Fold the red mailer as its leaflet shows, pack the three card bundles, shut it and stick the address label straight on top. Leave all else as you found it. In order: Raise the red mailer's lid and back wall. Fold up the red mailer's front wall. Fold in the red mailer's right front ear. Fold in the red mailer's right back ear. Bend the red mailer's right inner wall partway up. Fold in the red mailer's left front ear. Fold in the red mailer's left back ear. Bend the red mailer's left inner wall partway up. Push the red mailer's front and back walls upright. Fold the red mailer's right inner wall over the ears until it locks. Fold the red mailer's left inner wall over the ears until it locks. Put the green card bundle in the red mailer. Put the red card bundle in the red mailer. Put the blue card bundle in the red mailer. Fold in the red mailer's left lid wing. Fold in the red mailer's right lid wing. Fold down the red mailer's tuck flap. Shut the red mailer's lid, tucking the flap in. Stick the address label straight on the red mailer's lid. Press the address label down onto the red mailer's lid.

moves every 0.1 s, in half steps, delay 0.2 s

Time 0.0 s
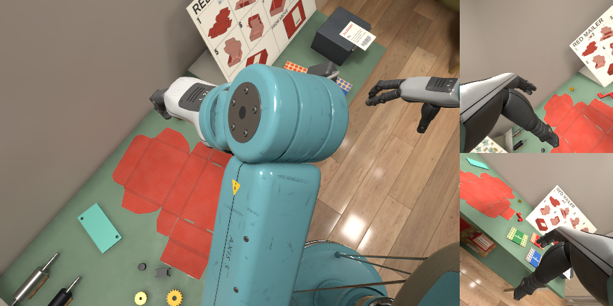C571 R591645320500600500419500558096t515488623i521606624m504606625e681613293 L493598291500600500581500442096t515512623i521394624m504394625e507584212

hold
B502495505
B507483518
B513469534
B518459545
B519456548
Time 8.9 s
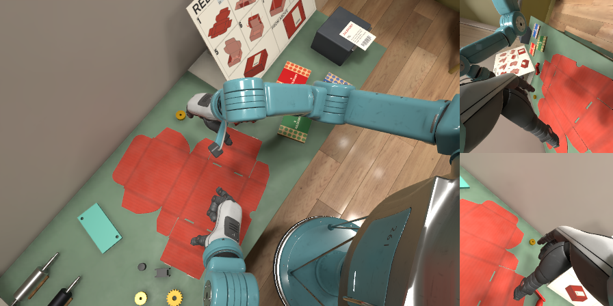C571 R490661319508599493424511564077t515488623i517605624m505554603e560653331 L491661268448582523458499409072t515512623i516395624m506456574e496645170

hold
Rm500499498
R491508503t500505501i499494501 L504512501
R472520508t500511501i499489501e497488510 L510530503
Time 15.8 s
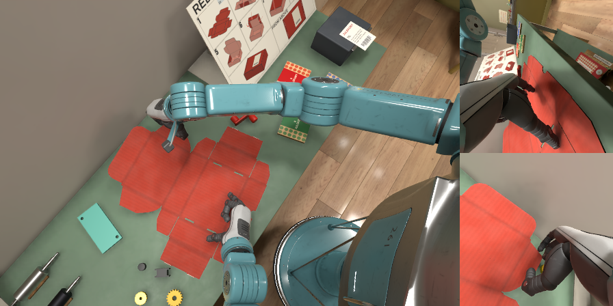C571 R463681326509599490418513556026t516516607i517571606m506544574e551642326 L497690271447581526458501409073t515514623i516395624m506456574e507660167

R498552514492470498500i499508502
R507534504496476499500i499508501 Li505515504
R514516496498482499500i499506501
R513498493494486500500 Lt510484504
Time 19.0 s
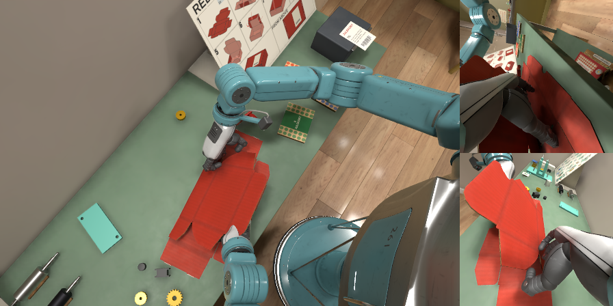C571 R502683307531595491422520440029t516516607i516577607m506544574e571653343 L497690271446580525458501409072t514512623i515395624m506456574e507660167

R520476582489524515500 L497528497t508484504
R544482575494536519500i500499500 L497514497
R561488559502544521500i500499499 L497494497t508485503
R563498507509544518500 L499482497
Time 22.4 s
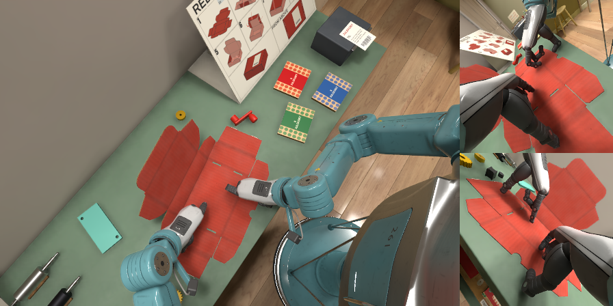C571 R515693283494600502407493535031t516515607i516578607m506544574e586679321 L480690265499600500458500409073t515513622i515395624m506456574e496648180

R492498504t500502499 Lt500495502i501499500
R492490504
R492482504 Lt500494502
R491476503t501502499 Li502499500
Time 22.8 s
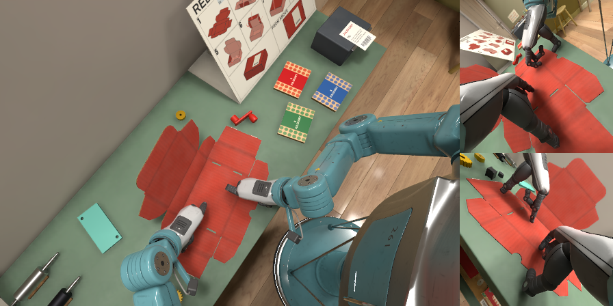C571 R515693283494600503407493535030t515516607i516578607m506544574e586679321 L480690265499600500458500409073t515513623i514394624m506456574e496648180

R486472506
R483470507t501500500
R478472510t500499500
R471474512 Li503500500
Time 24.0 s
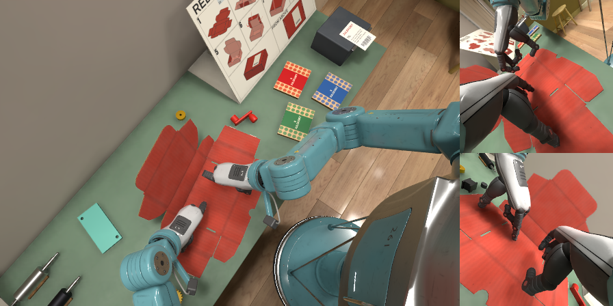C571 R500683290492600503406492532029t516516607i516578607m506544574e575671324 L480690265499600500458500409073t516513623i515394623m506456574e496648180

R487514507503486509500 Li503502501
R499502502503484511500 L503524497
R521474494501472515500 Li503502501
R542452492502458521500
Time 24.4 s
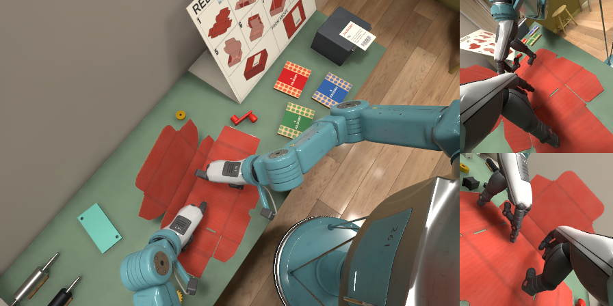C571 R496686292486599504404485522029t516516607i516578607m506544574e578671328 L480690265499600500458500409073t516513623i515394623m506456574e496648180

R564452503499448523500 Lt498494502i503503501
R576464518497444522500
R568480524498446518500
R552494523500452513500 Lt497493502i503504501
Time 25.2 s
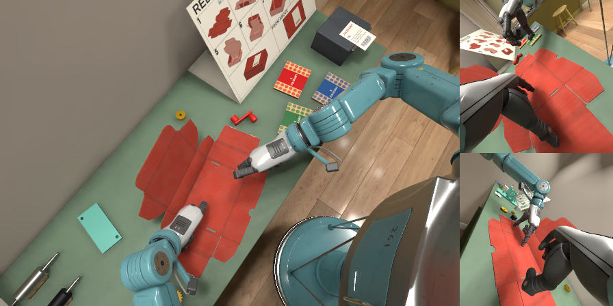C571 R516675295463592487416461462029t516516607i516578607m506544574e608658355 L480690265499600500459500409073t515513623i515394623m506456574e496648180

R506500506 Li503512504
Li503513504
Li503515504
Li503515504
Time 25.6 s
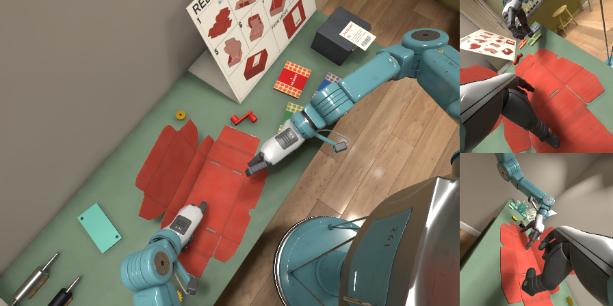C571 R520674298462590480426457448029t516516607i516578607m506544574e615649361 L480690265499600501459500409073t515513623i515394623m506456574e496648180

Lt497491502
hold
hold
R499502502 Lt498490503
hold
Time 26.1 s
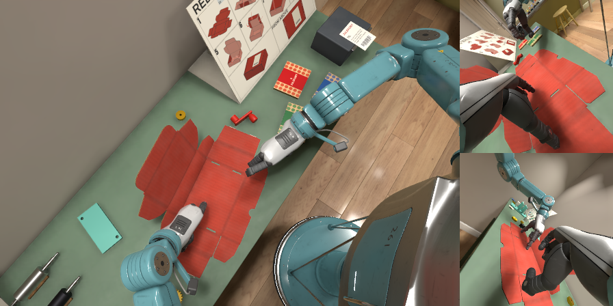C571 R520674297462590480426457448029t516516607i516578607m506544574e615649361 L480690266499600501459501409073t515514622i515396624m506456574e496648180

Lt498489503i503514503
hold
hold
Lt498489503
hold
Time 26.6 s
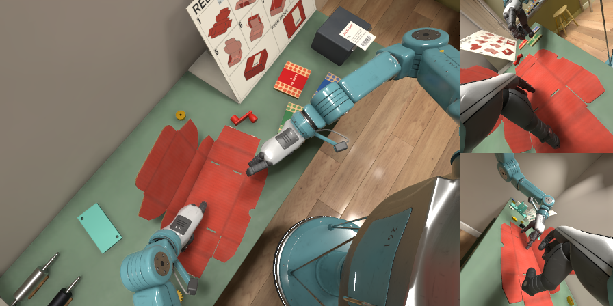C571 R521674298462590480426457448029t516516607i516578607m506544574e615649361 L480690266499600501459501409072t515513623i515396624m506456574e496648180

Lt498488503
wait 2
R496502492501510496500
R494504486501522490500
R493506475501538484500e463554465 Lt498488503
R491508470500550479500e442570446
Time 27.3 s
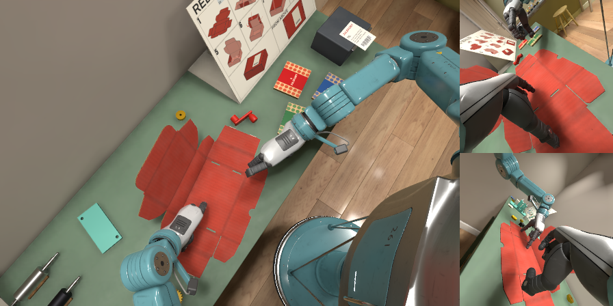C571 R520675296463591482423459451029t516516607i516578607m506544574e614650361 L480690265499600501459501409072t515513623i516396624m506456574e496648180

R490508465499560477500 Lt498487503
R490508465500564475500
R488506465500564473500
R488510465500562473500
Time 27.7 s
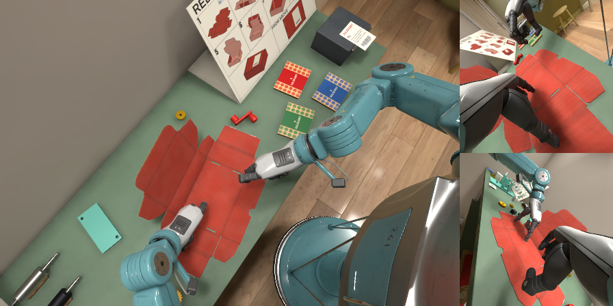C571 R519676290473596493405473485029t516516607i516578607m506544574e603664350 L480690265499600501459501409072t515513623i516396624m506456574e496648180

R489530469501554477500
R488550477502544482500
R489554488502526488500e488512465
R490546497502510494500
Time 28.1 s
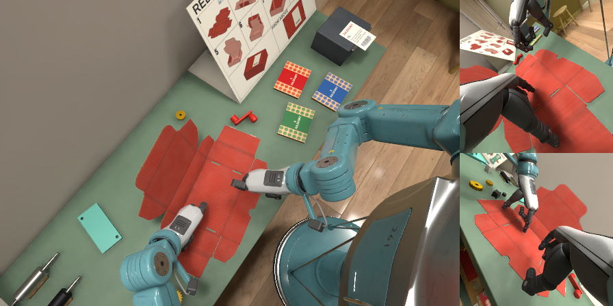C571 R518679284488599500403488522029t516516607i516578607m506544574e584674329 L480690265499600501458501409072t515513623i516396624m506456574e496648180

R495528503 Lt498487503
hold
R497502501
hold
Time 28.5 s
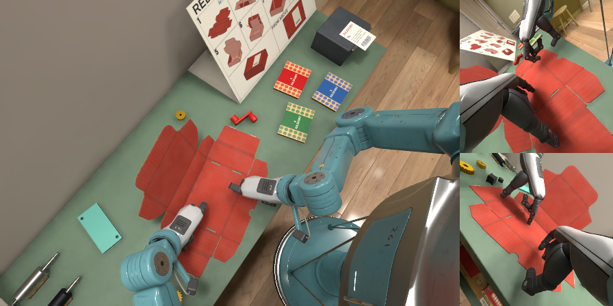C571 R517689283493600502406493534029t516516607i516578607m506544574e584676324 L480690265499600501458501409072t515513623i516396624m506456574e496648180

Lt497486503
hold
R497504501
R496518501 Lt498486503
R495528503 Li502514503
R495524503 Lt498487503
R495516503 Lt498488503
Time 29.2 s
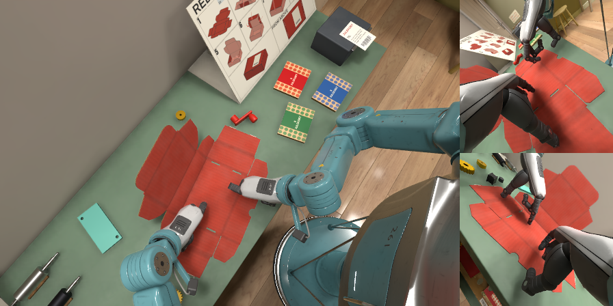C571 R516690283493600502406493533029t516516607i516578607m506544574e585676325 L480690265499600501459501409071t515513623i516396624m506456574e496648180

R491508503 Lt497489502
R487502507
R486502506 Lt497490502
R488502505 Lt498491502
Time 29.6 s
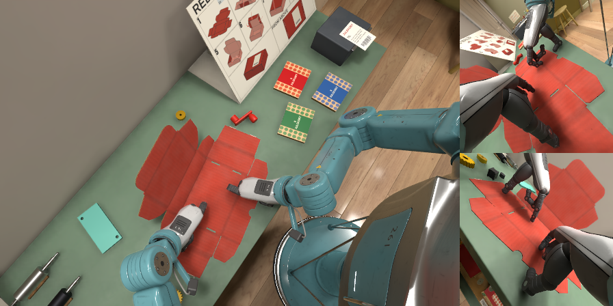C571 R516693284493600502406493533029t516516607i516578607m506544574e586677325 L480690265499600501458501409072t515513623i515396624m506456574e496648180

Lt498492502
hold
hold
Rt500502499 Lt498492501
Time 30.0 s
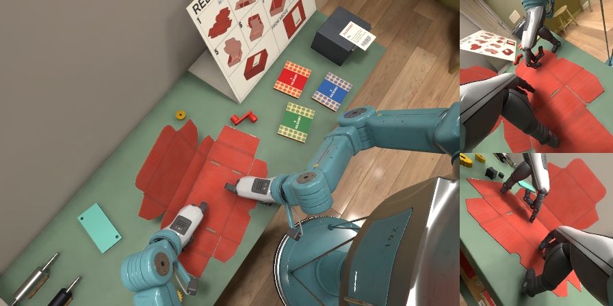C571 R514693284494600502406493533031t516514607i516578607m506544574e585676325 L480690265499600502459501409072t515514622i515396624m506456574e496648180

Rt500503499
R492502504
R492498504 Lt498493501i503514504
R492490504t500503499 Lt498494501
R492480504 Lt498494501
R488474505 Li504514503
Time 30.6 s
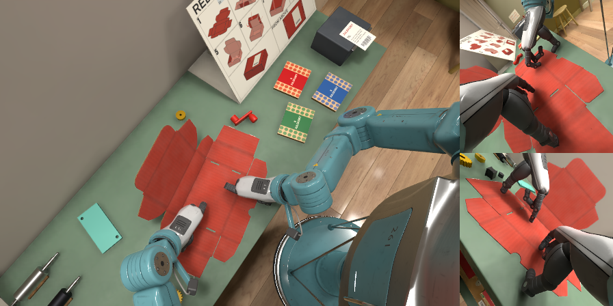C571 R514693284494600502406493533031t516515607i516578607m506544574e585676325 L480690265499600501459500409071t515513622i515396624m506456574e496648180

R483470507t499503498
R476468509t499504498
R471470512
R464474514
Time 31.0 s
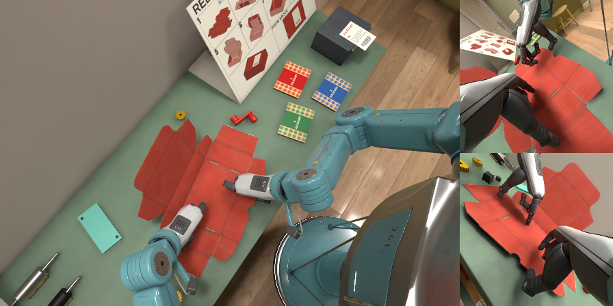C571 R513688285494600502406493533030t516515608i516578607m506544574e582675325 L480690266499600501459501409071t515513622i515397624m506456574e496648180

R461482517e473482506
R459490516t501502499
R459500518500498500500 Li505513503
R459508516499494502500t501500500
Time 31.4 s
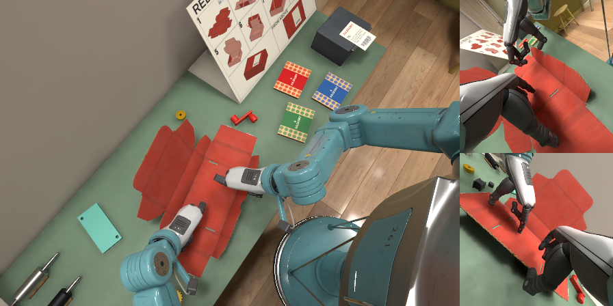C571 R507682287493600502406493533028t515518606i516578607m506544574e577672325 L480690265499600501459501409071t515513622i514397624m506456574e496648180

R463514518503490505500t501499500
R467518517504488508500t501498500
R472520514503486509500t500498500
R480518510501486511500
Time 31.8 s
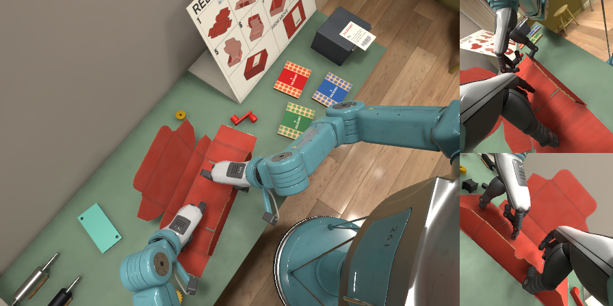C571 R499683291492600502405492529027t516518606i516578607m506544574e575670327 L480690266499600501459501409071t515513622i515397624m506456574e496648180

R490512505501486511500t499498500 Li506513503
R504498501501482511500
R525472495501470515500t499498500
R547452496502456521500t499498500
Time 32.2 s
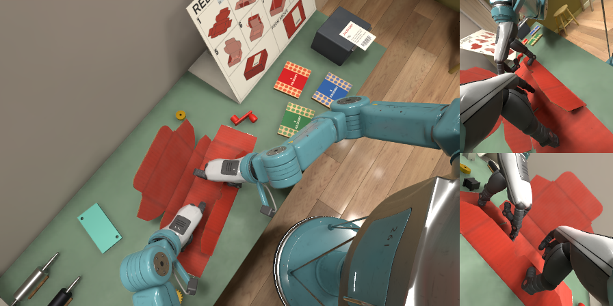C571 R495686293485599503403485520028t517517606i516578607m506544574e578670330 L480690266499600501459501409071t515513622i515397624m506456574e496648180

R568454509498446525500e589470589
R576466520497442522500t499499500e608452601 Li504513503
R564482522499446516500e601442586
R548492521500452513500t500501500
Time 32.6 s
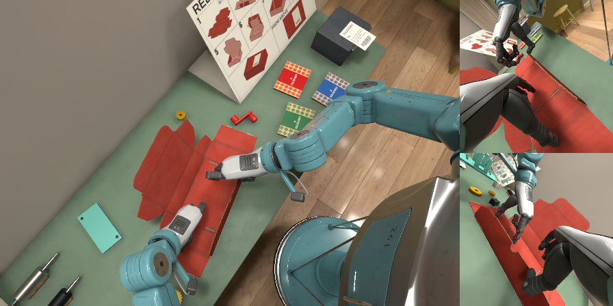C571 R504678293471596497405471491030t516515607i516578607m506544574e590667343 L480690265499600502459501409071t515513622i516398624m506456574e496648180

R540498521499456510500
R536498520499460510500 Lt497493501
R526498517499470508500
R515498511499480504500 Li503513503
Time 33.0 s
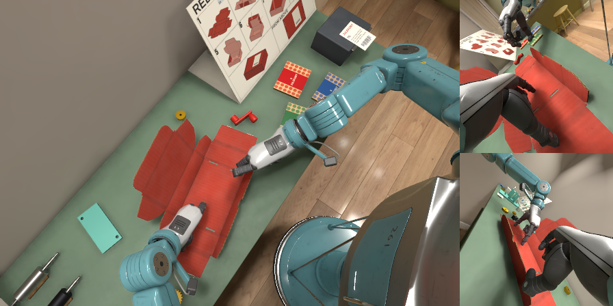C571 R514675296464592487416462461030t515516607i516578607m506544574e608654358 L480690266499600502459501409071t515513622i516398624m506456574e496648180

R506500506
Li503513503
hold
R498502499500500500500
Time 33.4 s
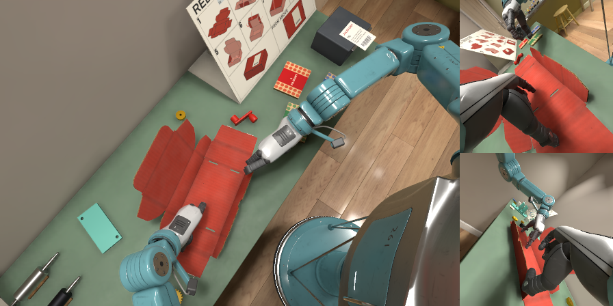C571 R519674299463591479427458446029t516516607i516578607m506544574e614646363 L480690265499600501459501409071t515512622i516397624m506456574e496648180

Li503513503
hold
hold
hold
Li503513503
hold
hold
hold
hold
hold
hold
hold
Lt498494501
hold
hold
hold
hold
Li502513503
hold
hold
Li503513503
hold
hold
hold
hold
hold
Lt499494501
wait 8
Li504513503
hold
hold
hold
hold
hold
hold
hold
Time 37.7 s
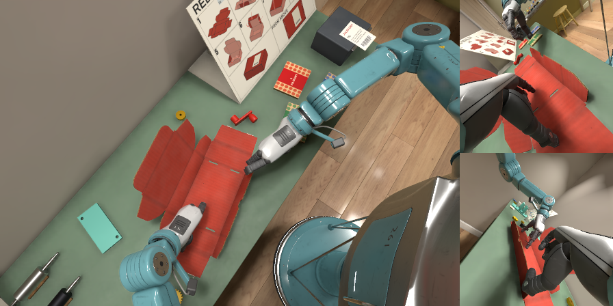C571 R519674299463591479427458446029t516516607i516578607m506544574e614646363 L480690265499600501459501409071t515513622i515397624m506456574e496648180

hold
Li503513503
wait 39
L510526501
R503502499 L517526505
R513502492500506500500 L524526497494510500500
R522500484500512500500 L524528484494514500500t501496501
R516500488 L512528483
L497528489
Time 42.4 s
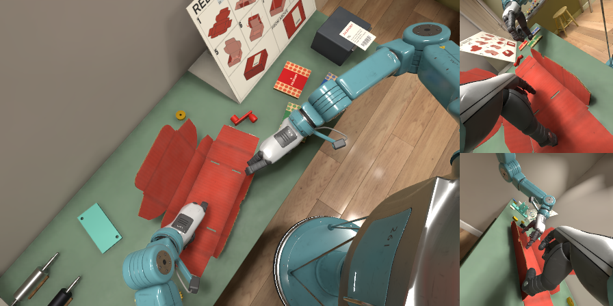C571 R521675298463591480426458447029t516516607i516578607m506544574e615646362 L482689266499600502457502410067t514511622i515401625m506456574e496648180

R498502499 L494528494t503497501
R498502499 L496528492494502500500t502497501
Lt501497501
Lt501498500i501510502
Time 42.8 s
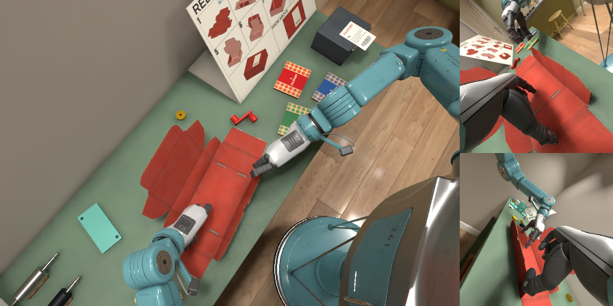C571 R523674297462590481424458450029t516516607i516578607m506544574e616648362 L483689266499600502453501411066t515509623i517400625m506456574e496648180

hold
Li500510502
Lt501498501
hold
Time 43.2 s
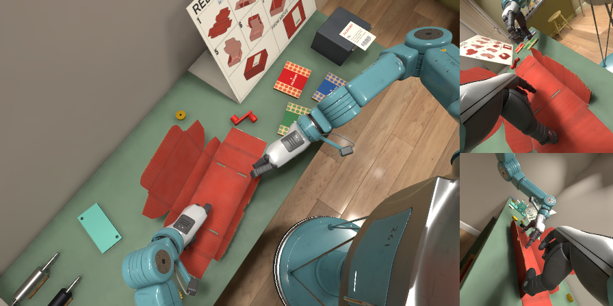C571 R523674296462590481424458450029t516516607i516578607m506544574e616648362 L482689266500600501453501412066t515509623i517400625m506456574e496648181

hold
Li500510502
L499528491496500501500
Lt502499500
Li500510502
hold
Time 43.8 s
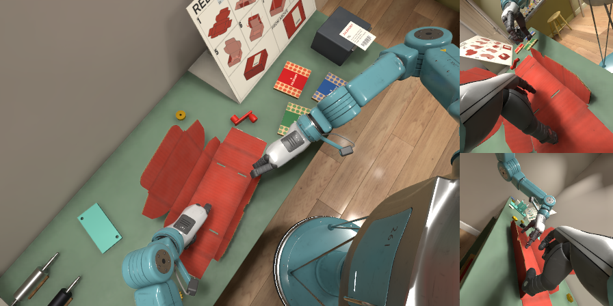C571 R523674296462590481424458450029t516516607i516578607m506544574e616648362 L483689266500600501452501412066t515509623i516400625m506456574e496648181

Lt502498500
hold
hold
Lt502498501
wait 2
R493520502 Li500510502
R487542502
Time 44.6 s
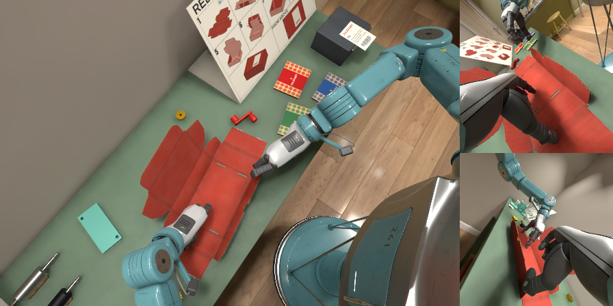C571 R523674296462590481424458450029t516516607i516578607m506544574e616648362 L483689265500600501452501412066t515509623i516400625m506456574e496648181

R482556503 Lt502499500
R482558503500498500500
R482534505497488503500
R481506507494480505500 Lt503498500
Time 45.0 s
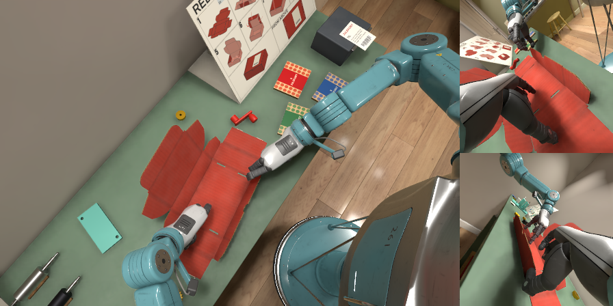C571 R521682297462591481424458450029t516516607i516578607m506544574e616651360 L483689265500600501452501412066t515509623i515400625m506456574e496648181

R479490512492480506500e470446528
R479488514492480506500e469450524
R472490514492478506500e472476510
R467490504491470503500e466516489 Lt503498501
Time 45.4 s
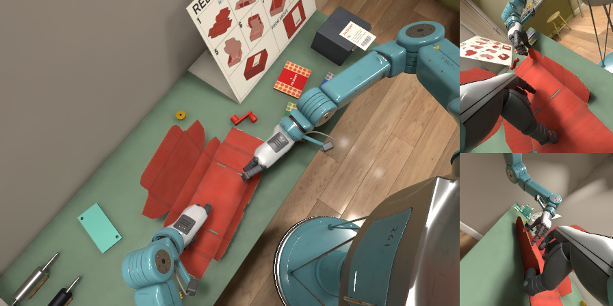C571 R517684298462588472433453442029t516516607i516578607m506544574e612646363 L483689265500600501452501412066t515509623i515400625m506456574e496648181

R466488494489464503500e457542476
R466488481489460503500e445544470
R465490470491456503500e427534466
R471494459496454501500
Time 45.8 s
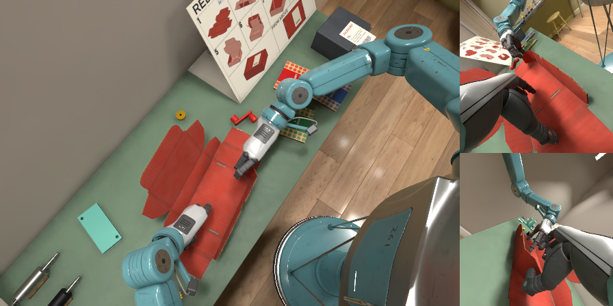C571 R511682298467585458449447433029t516516607i516578607m506544574e604647362 L483689266500600501452501412066t515509623i515400625m506456574e496648181

R481500454502458501500t500500499 Lt503498500
R494504454507464498500 Lt503499500
R503508457509470497500 Lt503498500
R509510465508474501500
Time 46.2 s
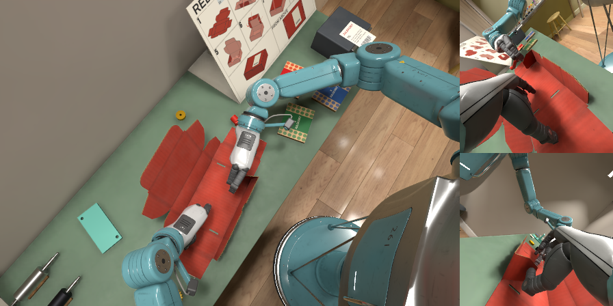C571 R507681289481583448472445421029t516516607i516578607m506544574e589652355 L483689265500600501452501412066t516509623i515400625m506456574e496648181

R513510471506476506500
R510502482505484506500
R501492498503494503500
R491468516
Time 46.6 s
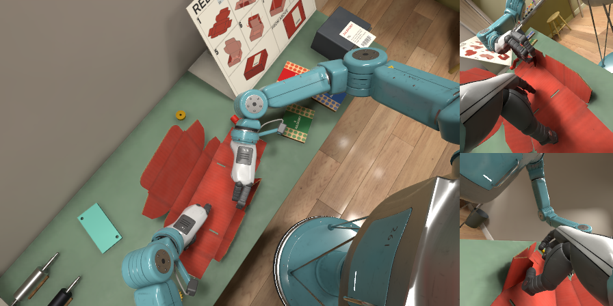C571 R509682282489586450487449415029t516517607i516578607m506544574e581652351 L483689265500600501452501412066t516509623i515400625m506456574e496648181

R488440532500500500500t500499500
R482444549505502510500
R476472564515508526500e520470529
R463494576521512540500
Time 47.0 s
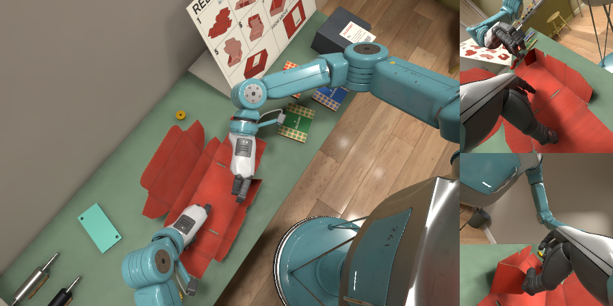C571 R508673286488587451491450414029t516516607i516578607m506544574e579649352 L483689265500600501452501412066t516509623i515400625m506456574e496648181

R451504587525512546500
R437512585526506538500
R426518573522500524500
R429520551515496513500
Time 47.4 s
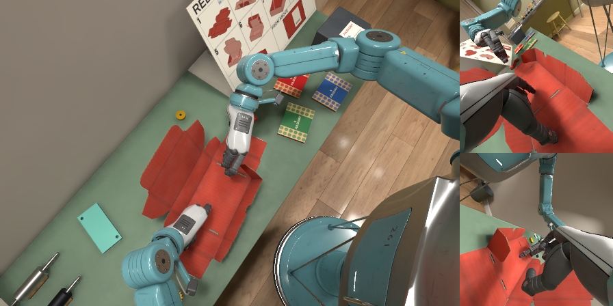C571 R501672301463586465496461408030t516516607i516578607m506544574e584645357 L483689265499600501452501412066t516509623i515400625m506456574e496648181

R445516533509494505500
R467510517
hold
R496502501502500501500
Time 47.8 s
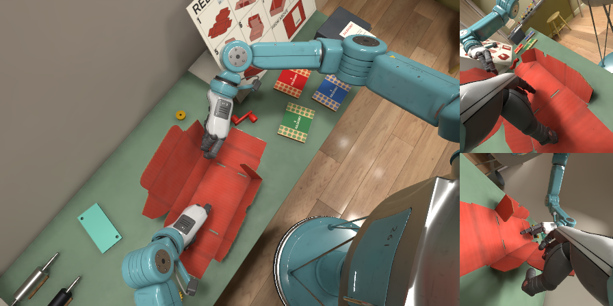C571 R486675314454585473503472404030t516516607i516578607m506544574e575644353 L483689265499600501452501412066t516509623i515400625m506456574e496648181

hold
hold
Lt504498500
hold
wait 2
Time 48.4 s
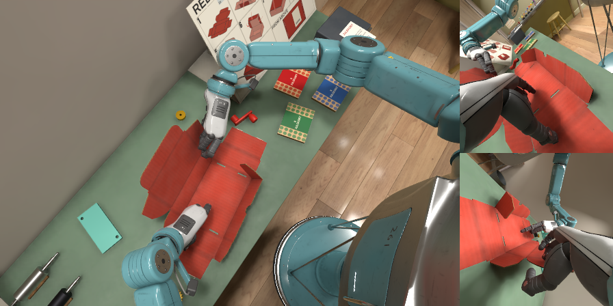C571 R485675314454585474503473404030t516516607i516578607m506544574e573643352 L483689265499600501452501412066t516509623i515400625m506456574e496648181

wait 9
R501524498e503504499
R504546495e506514495
R507560492e507524492
R510560488499502497500e509526492
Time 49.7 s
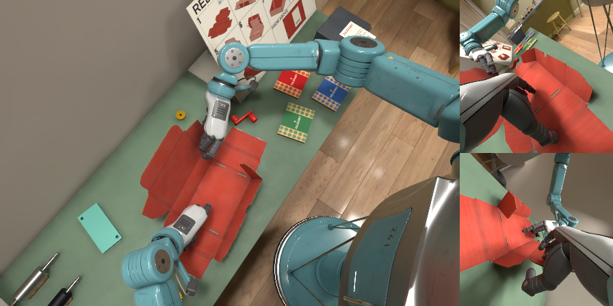C571 R486678314454585474503473404030t516516607i516578607m506544574e574643352 L483689265500600501452501412066t516509622i516400625m506456574e496648181

R521526488492510485500e519514506
R533488483484520472500e529500520
R529472474475526465500e526496519
R518476464470528461500
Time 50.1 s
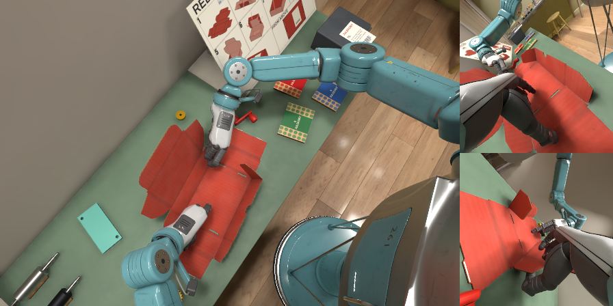C571 R490686311458587473496469405030t516516607i516578607m506544574e576648351 L483689265500600501452501412066t516509622i516400625m506456574e496648181

R501484456473528460500
R487490454480528464500
R476498457493532475500
R468504463507534485500t500501500
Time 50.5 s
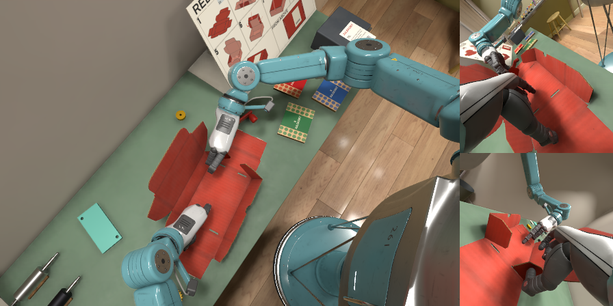C571 R493681303477590463467457416030t516516607i516578607m506544574e579647353 L483689265500600501452501412066t516509622i516400625m506456574e496648181

R465508470511526491500
R465510478508516494500
R467510485505506497500
R473508492
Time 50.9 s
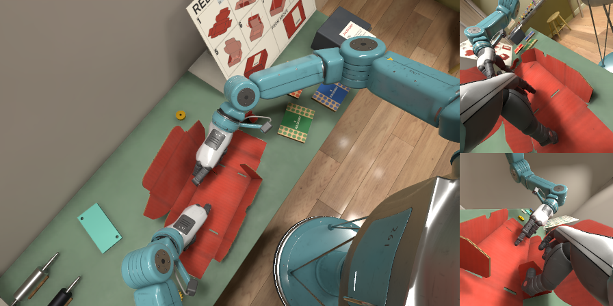C571 R487682296480593471446464424029t516516607i516578607m506544574e576645352 L483689265499600501452501412066t516509622i515400625m506456574e496648181

R488500498e490492497
R503486503t500499500
R520458510
R533440517
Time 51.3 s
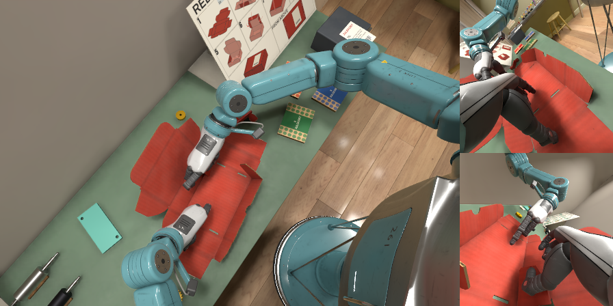C571 R484683294480594472445466424029t516517607i516578607m506544574e571644350 L482689265500600501452501412066t516509622i515400625m506456574e496648181

R545454531506496495500
R557480545514492490500
R568494557519488487500
R578500565522486484500e547464536
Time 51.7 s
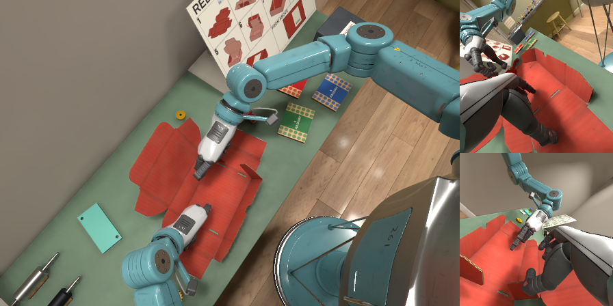C571 R492673299482595475446469422030t516516607i516578607m506544574e577639356 L483689265499600501452501412066t516509622i515400625m506456574e496648181

R579510569522486484500e550466533
R573526567521488486500
R554554555513492492500
R533574542506496495500
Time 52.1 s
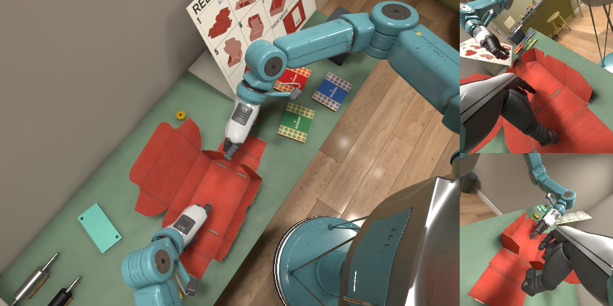C571 R509674313493599489451487414030t516516607i516578607m506544574e587632363 L482689265500600501452501412066t516509622i515400625m506456574e496648181

R516568528
R505548516
R499526508501500498500
hold
